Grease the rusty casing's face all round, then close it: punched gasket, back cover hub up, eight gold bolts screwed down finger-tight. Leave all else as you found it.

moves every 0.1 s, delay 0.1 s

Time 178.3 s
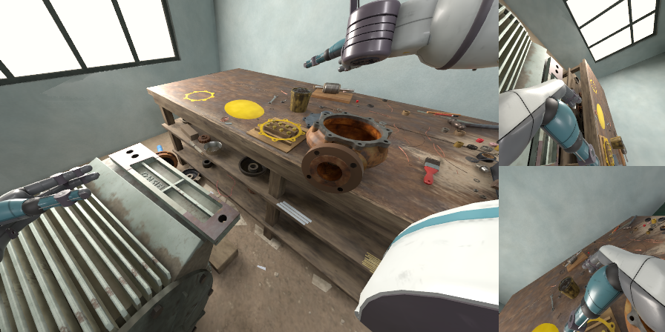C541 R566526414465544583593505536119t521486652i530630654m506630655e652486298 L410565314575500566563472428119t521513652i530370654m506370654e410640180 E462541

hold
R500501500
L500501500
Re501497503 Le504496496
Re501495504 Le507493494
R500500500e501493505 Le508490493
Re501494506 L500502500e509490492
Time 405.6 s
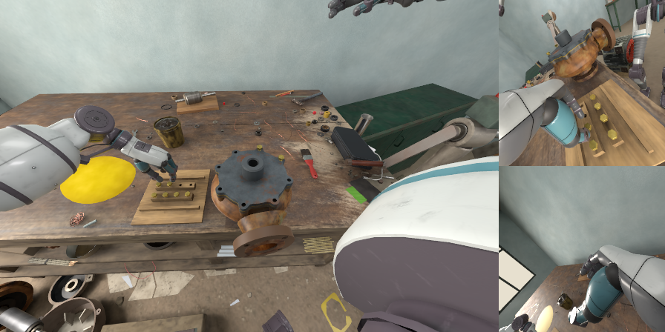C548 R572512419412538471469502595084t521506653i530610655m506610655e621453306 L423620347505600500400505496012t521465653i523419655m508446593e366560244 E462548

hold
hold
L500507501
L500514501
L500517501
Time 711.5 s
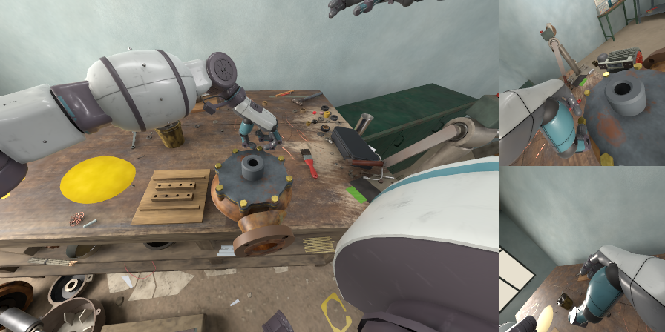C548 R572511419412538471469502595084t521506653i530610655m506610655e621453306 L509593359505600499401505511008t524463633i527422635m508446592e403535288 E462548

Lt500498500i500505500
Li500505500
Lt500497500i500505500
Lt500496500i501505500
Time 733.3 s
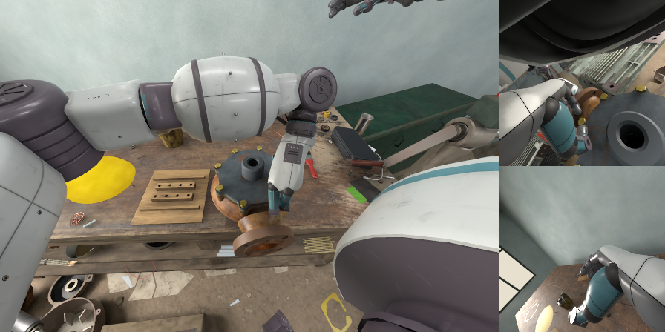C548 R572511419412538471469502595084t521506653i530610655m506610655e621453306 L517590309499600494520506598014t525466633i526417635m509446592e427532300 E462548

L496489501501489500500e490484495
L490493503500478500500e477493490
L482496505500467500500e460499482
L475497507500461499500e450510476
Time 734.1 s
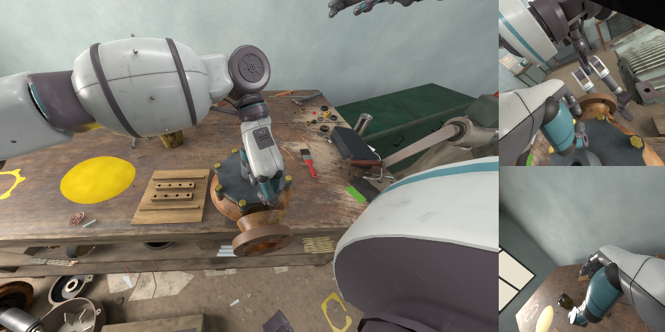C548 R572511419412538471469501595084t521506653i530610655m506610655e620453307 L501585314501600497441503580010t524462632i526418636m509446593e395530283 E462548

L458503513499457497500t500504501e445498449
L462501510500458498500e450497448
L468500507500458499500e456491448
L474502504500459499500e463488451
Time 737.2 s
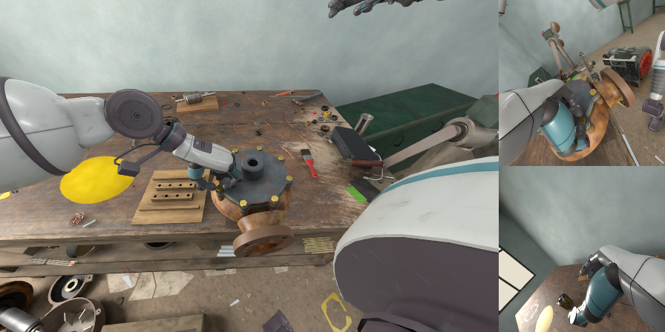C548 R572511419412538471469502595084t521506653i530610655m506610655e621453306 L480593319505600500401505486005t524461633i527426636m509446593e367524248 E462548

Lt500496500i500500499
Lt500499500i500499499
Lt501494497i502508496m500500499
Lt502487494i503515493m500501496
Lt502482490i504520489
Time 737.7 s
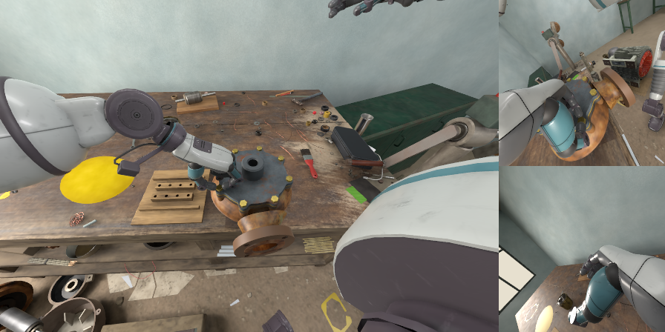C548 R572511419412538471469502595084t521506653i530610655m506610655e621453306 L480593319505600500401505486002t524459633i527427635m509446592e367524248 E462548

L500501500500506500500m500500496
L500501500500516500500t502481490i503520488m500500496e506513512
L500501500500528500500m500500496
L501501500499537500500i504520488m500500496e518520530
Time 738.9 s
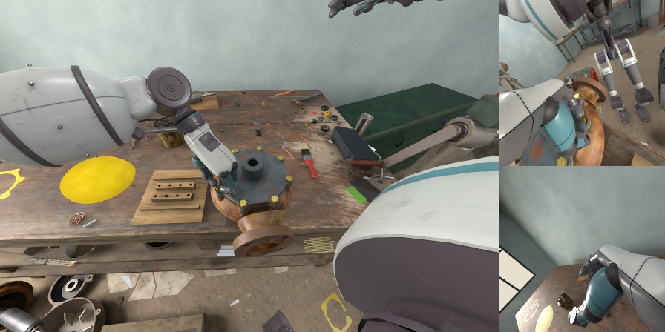C548 R572511419412538471469502595084t521506653i530610655m506610655e621453306 L481593319504600497415505552002t526459633i527427636m509445579e377533265 E462548

L499501500500508500500
L499501500500516500500
L499501500500524501500e518501520
L499501499499528501500
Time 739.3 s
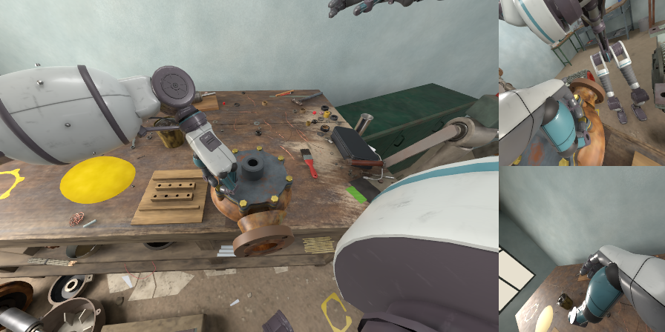C548 R572511419412538471469502595084t521506653i530610655m506610655e621453306 L481593319504600497423505564003t527459633i527427636m509444579e381534269 E462548

L498501499499527501500e521499521
L498502499499522500500
L497502499500513501500
L496502499500506501500
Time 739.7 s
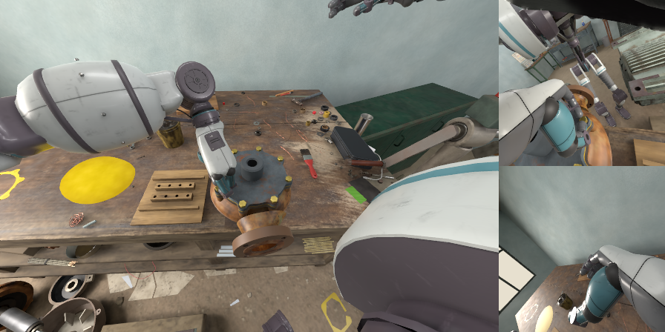C548 R572512419412538471469502595084t521506653i530610655m506610655e620453306 L481593319503600495448506585003t526458633i526427637m509444579e387535276 E462548

hold
hold
L499500500500500500500
hold
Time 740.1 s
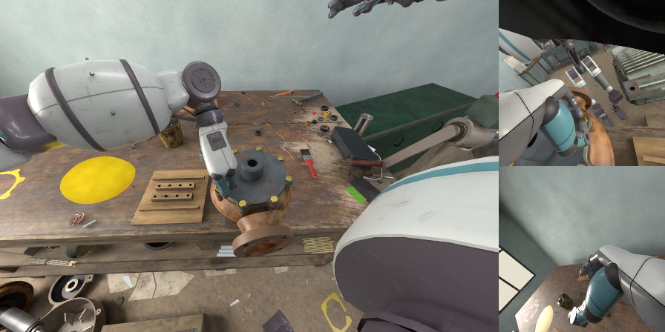C548 R572512419412538471469502595084t521506653i530610655m506610655e620453306 L481593319502600495450505587003t526458633i526427637m509444579e388535276 E462548

Lt499482490i505522486
hold
L500500500
hold
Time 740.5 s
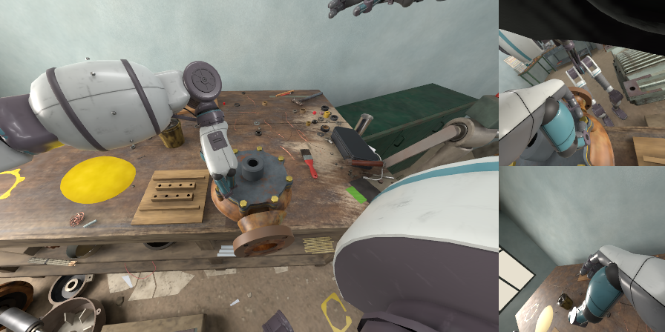C548 R572512419412538471469502595084t521506653i530610655m506610655e621453306 L482593319502600495450506587003t526459633i527427637m509444579e389535277 E462548

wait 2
Lt499483491i504521487
Lt499491496i502511494
Lt500501500i499500500
Li499499500
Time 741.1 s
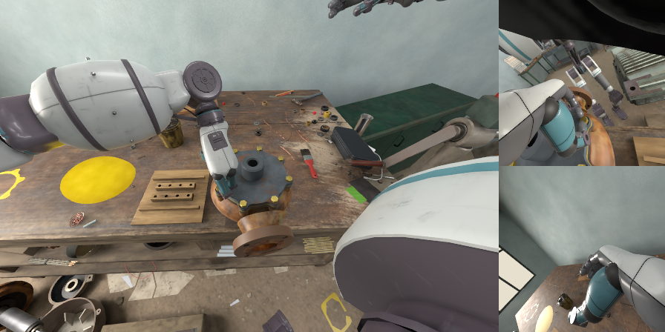C548 R572512419412538471469502595084t521506653i530610655m506610655e621453306 L482593319502600495450505587004t525459633i526426637m509444579e389535277 E462548

hold
Lt501502500i500498500
Lt500502500i500498500
Lt500505500i499494499m500500501
Lt499508501i499489499m500501506
Lt499506500i499493499m500500507
Lt499502500i500497499m500500507
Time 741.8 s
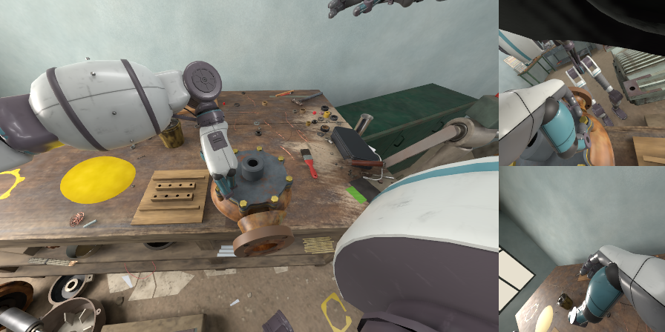C548 R572512419412538471469502595084t521506653i530610655m506610655e621453306 L482593319502600495450505587014t525466634i526418636m509445582e389535277 E462548

Li500501499m499500507
Lm499501506
L499498500i500501500m500501505
L496496500
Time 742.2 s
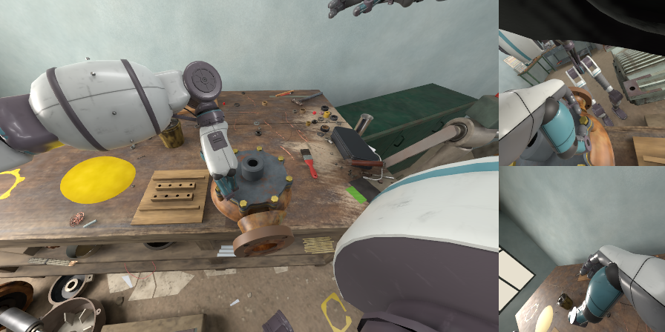C548 R572512419412538471469502595084t521506653i530610655m506610655e621453306 L482593319502600495450505587015t524466633i526417635m508445591e389535277 E462548

L496492499
L498488499
L502481501500495500500
L506475504500487500500e496483495
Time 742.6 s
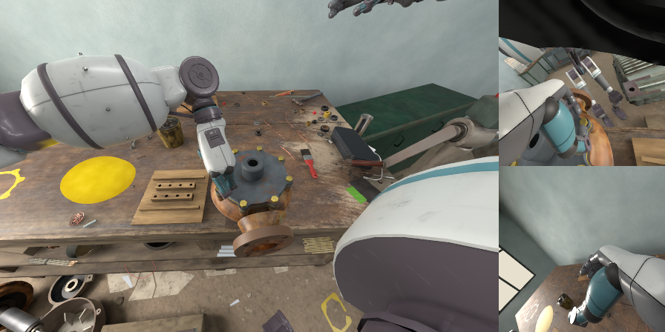C548 R572512419412538471469502595084t521506653i530610655m506610655e621453306 L481589318502600495450505586014t524466633i526418635m509446593e388533276 E462548

L512475509501478500500e494482493
L519481512501472500500e494485493
L526489516500468499500e497490496
L531492520501467499500e499490498
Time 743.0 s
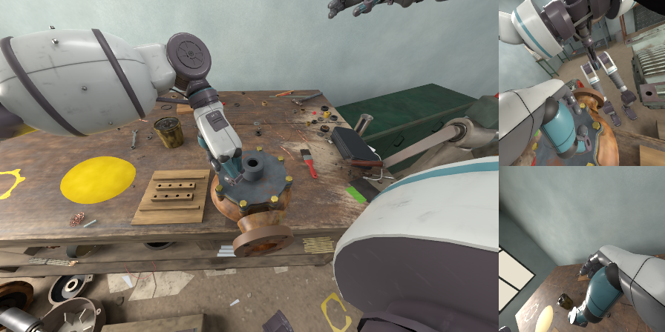C548 R572512419412538471469502595084t521506653i530610655m506610655e621453306 L487580323502600496425504566014t525466633i526418635m509446593e386526274 E462548

L535495522501467499500e503487501
L539497523501467499500e507484504
L540498525502467499500e509481505
L541501524502467499500e512476506
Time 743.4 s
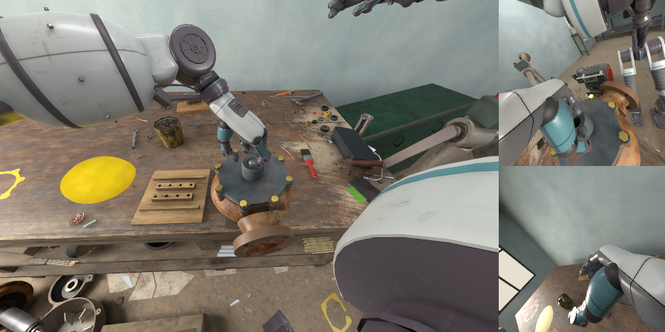C548 R572512419412538471469502595084t521506653i530610655m506610655e621454306 L501578332503600497403504526014t525466633i526418635m509446593e390519276 E462548

L539503523502467498500e516468506
L537504522502468498500e520458505
L532508519502468499500e526450504
L527510516502469499500e533439501
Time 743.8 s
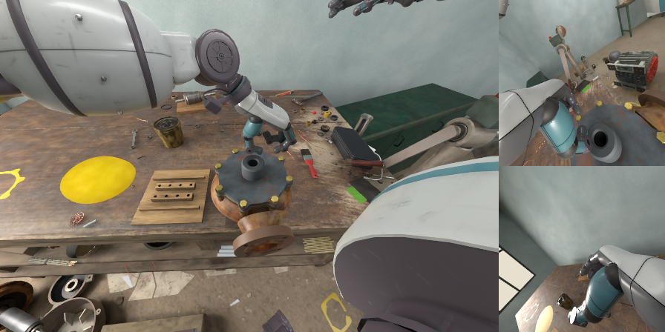C548 R572512419412538471469502595084t521506653i530610655m506610655e621453306 L516579342504600499402504481014t525466633i526418635m509446593e399503279 E462548

L521515512503471499500
L514522508503475499500e546439499
L508524504502482500500e541457501
L503516502501490500500e525475500
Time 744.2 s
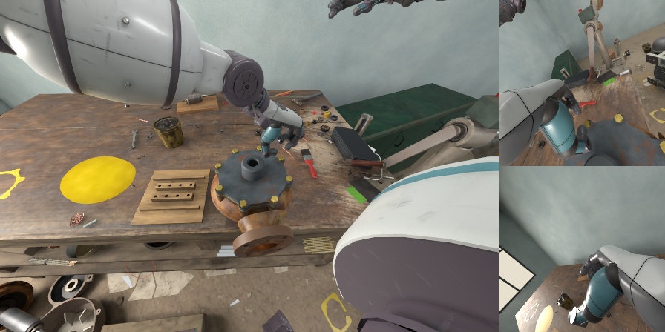C548 R572512419412538471469502595084t521506653i530610655m506610655e621453306 L524586346504600501416504446014t525466633i526418635m509446593e415481279 E462548

Le511488499
hold
hold
hold
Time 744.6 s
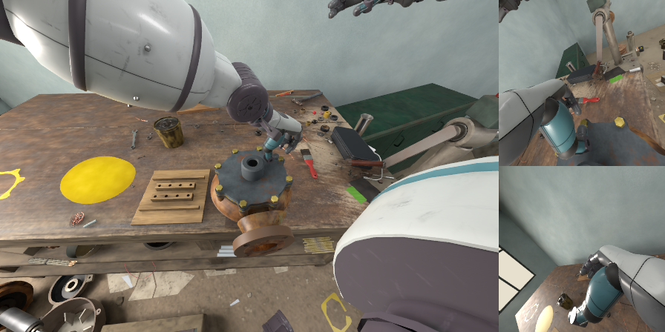C548 R572512419412538471469502595084t521506653i530610655m506610655e621453306 L524588347504600502419504441014t525466633i526418635m509446593e418478279 E462548

hold
hold
hold
L500506501500501500500
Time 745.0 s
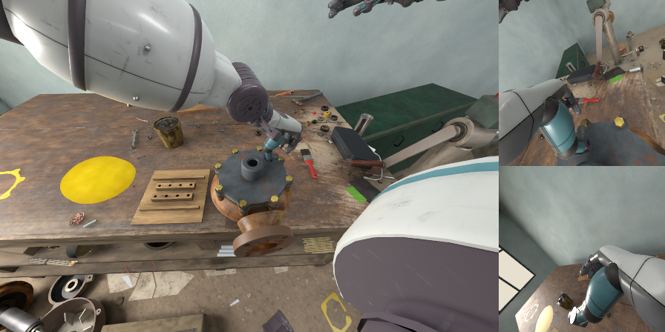C548 R572512419412538471469502595084t521506653i530610655m506610655e621453306 L524588347504600502419504441014t525466633i526418635m509446593e418478279 E462548

L501511502500502499500e493518507
L501514502500503499500e489524508
L501511501e490523507
L501507500500501500500
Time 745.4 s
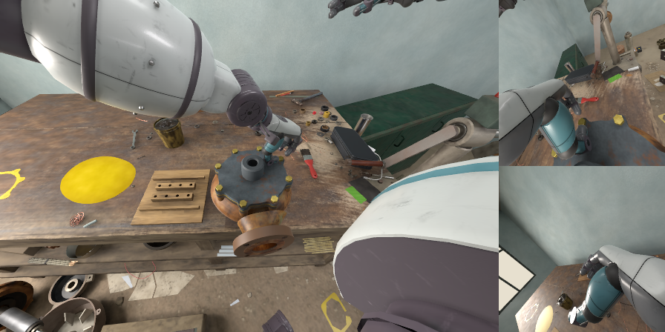C548 R572512419412538471469502595084t521506653i530610655m506610655e621453306 L525592347504600502418505444014t525466633i526418635m509446593e415486282 E462548

hold
hold
L500501500
Lt500500501
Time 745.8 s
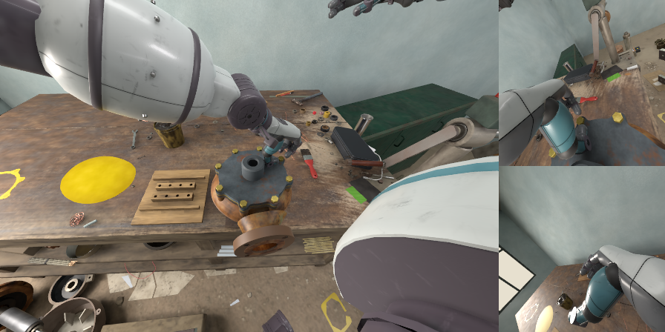C548 R572512419412538471469502595084t521506653i530610655m506610655e621453306 L525593347504600502417505444014t524466633i526418635m509446593e414487282 E462548

Lt500498500i501504500
Lt500496500i501505500
Li501505500
Li500505500
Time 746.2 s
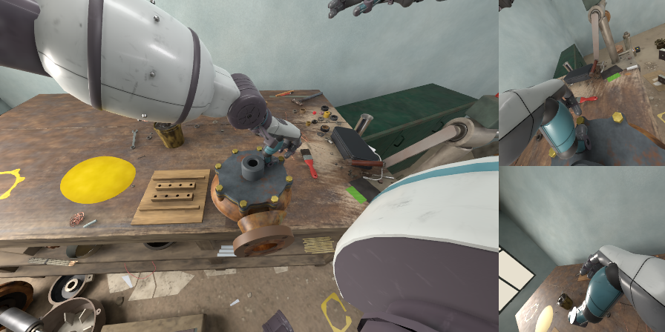C548 R572512419412538471469502595084t521506653i530610655m506610655e621453306 L525593347504600502417505444009t524463633i526422635m509446593e414487282 E462548

Lt499498500i500505500
Lt500500499i500503498
Lt501491496i502511494m500500497
Lt502485493i503517491m500501496
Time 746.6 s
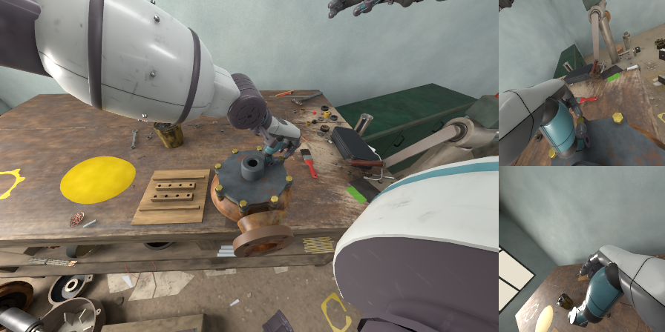C548 R572512419412538471469502595084t521506653i530610655m506610655e621453306 L525593347504600502417505444006t524461632i526424635m509446593e414487282 E462548

L500500500500505500500t502482492i503517491
L501500500500514500500i503517491m500500496
L501500500500523500500t502482492i503517491m500500496
L501500500500528500500t504481491m500500496
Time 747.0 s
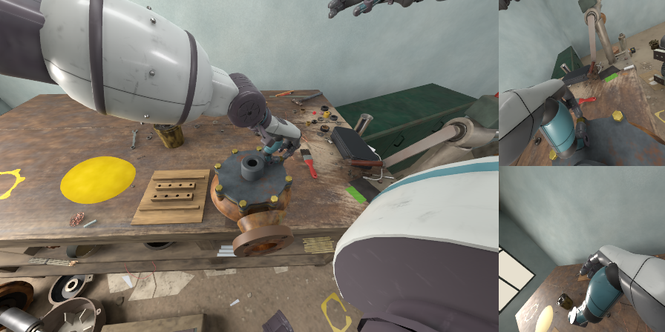C548 R572512419412538471469502595084t521506653i530610655m506610655e621453306 L524593348504600502411504454001t523459632i531429634m509446588e406502284 E462548

L502500500499532500500t504481491i497516491m500500496
L502500500499535500500e503562514
L502500501499538500500i498517489m500500496
L502500502499540500500
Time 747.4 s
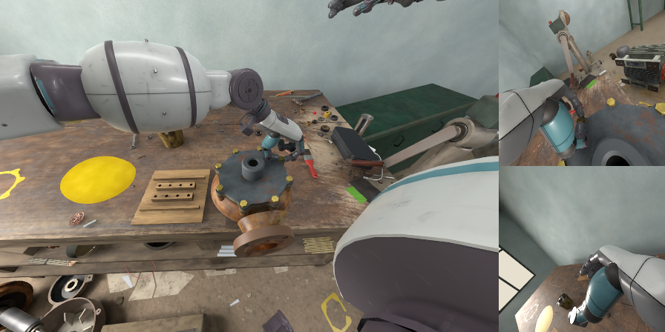C548 R572511419412539471469502595084t521506653i530610655m506610655e621453306 L525593347505600500400505498002t523459633i528428636m509446583e406527290 E462548

L502501502499541500500t505480489m500499497e534531521
L502501502499537500500
L502500502499530501500
L502500502499519501500m500499499
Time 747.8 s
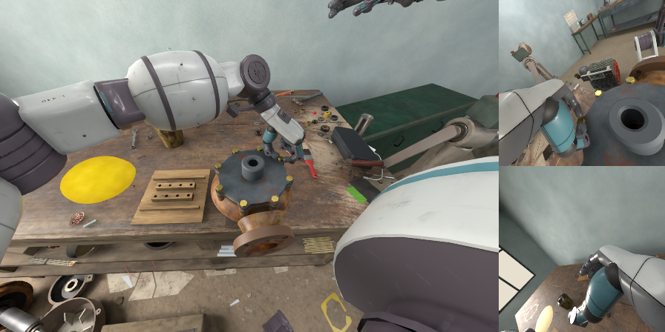C548 R572512419412538471469502595084t521506653i530610655m506610655e621453306 L526593347505600497413506549003t525460633i528428635m509445580e418537296 E462548

hold
hold
hold
hold
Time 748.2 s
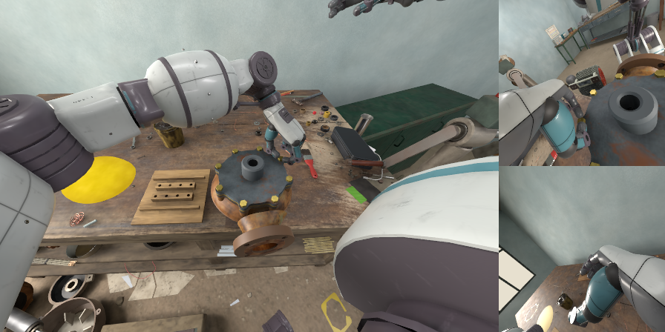C548 R572511419412538471469502595084t521506653i530610655m506610655e621453306 L526593347504600496419505559003t525460633i528428635m509444579e421538298 E462548

hold
hold
hold
hold
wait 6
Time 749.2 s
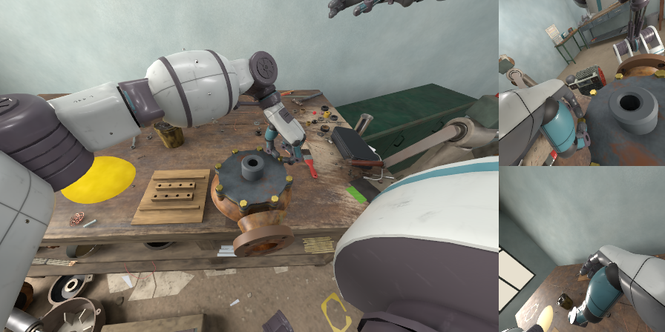C548 R572511419412538471469502595084t521506653i530610655m506610655e621453306 L526593347504600496419505559003t525460633i528428635m509444579e421538298 E462548

hold
hold
hold
hold
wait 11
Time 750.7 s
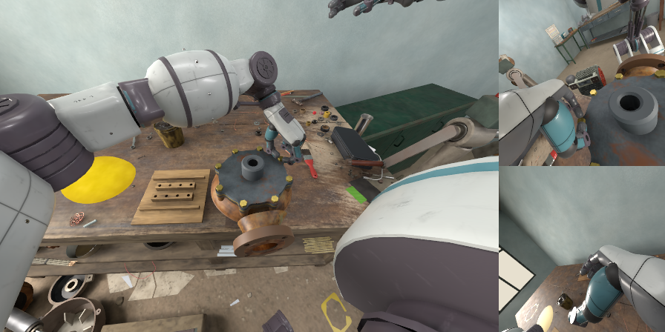C548 R572511419412538471469502595084t521506653i530610655m506610655e621453306 L526593347504600496419505559003t525460633i528428635m509444579e421538298 E462548

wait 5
L501500501500513500500e516498507
L501500501500526500500
L502500501499539501500e543499515
L502500501499544501500
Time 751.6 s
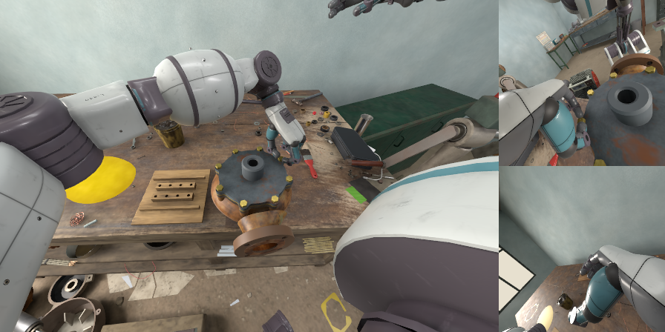C548 R572512419412538471469502595084t521506653i530610655m506610655e621453306 L526594346504600496435506575003t525460633i528428635m509444579e430539301 E462548

L502500501499542501500e548494514
L501500501500535501500
L501499501500521501500
Lt501480490
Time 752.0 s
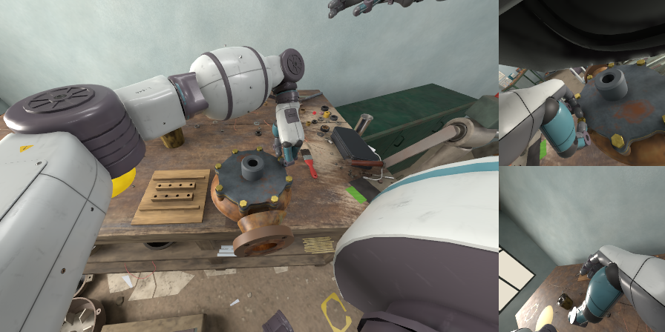C548 R572512419412538471469502595084t521506653i530610655m506610655e621453306 L526594346502600495482505598003t527460633i527428635m509444579e444537305 E462548

L501500502500502501500
hold
hold
L500500500500500500500
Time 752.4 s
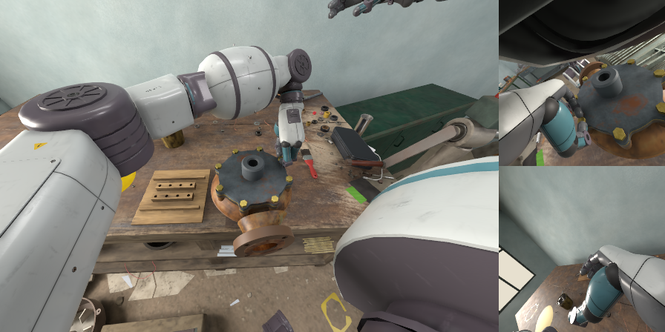C548 R572512419412538471469502595084t521506653i530610655m506610655e621453306 L526594346501600495485505599003t527459634i527427636m509444579e445537305 E462548

hold
hold
hold
L500500500500500500500
Lt499480489i504519488
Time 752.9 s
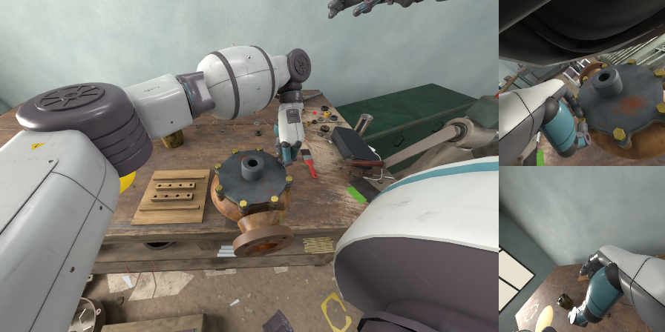C548 R572512419412538471469502595084t521506653i530610655m506610655e621453306 L526594346501600495485505599003t527460634i527427636m509444579e444537305 E462548

hold
hold
L501500501500502501500t500486493i503514492
L501500502500503501500t500496498i501504498
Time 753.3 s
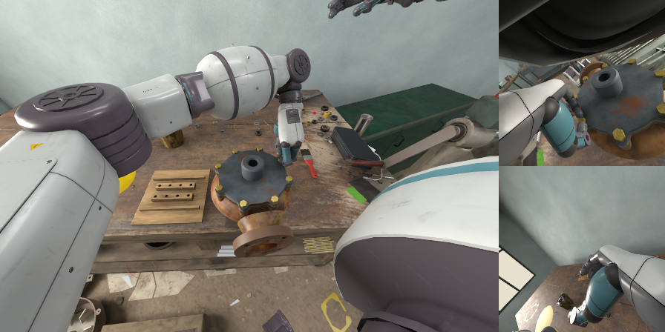C548 R572512419412538471469502595084t521506653i530610655m506610655e621453306 L526594346501600495484505599003t526459634i527428636m509444579e444537305 E462548

Lt500501500i500499500
L500500502499499500500
L500500502499494500500t500502500
L499501501500487500500t500502500i500499500
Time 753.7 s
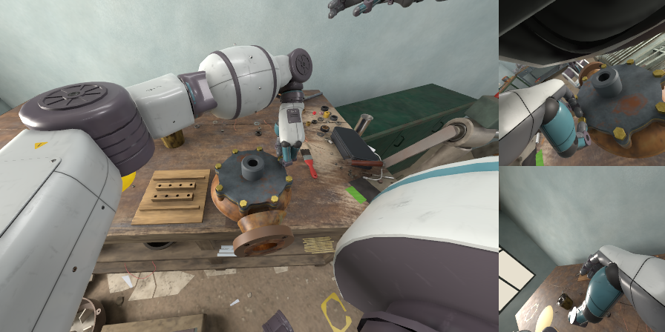C548 R572512419412538471469502595084t521506653i530610655m506610655e621453306 L526594346501600495485505599005t526460633i527426636m509444579e444537305 E462548

L499501501501479500500t500504500i499497500e479502495
L499501501501470500500t500506500i499492499m500501505
L499500501500461499500t499505500i499491499m500502509e459502488
L499500501501453498500t498502500i499495500m500502509
